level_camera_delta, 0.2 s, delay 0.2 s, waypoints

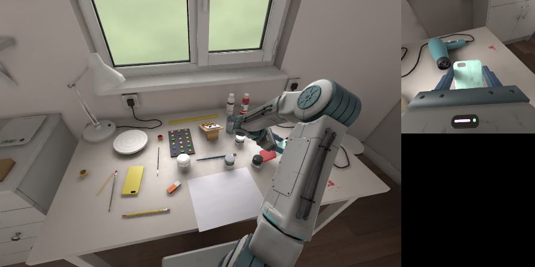R 364 576 550, 87 49 -4, -5 0 -100, 69. Base. Head -11 42. Camera 1421, 0 67 74, 100 0 0

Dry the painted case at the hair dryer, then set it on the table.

R500500497500504500496 B500500500
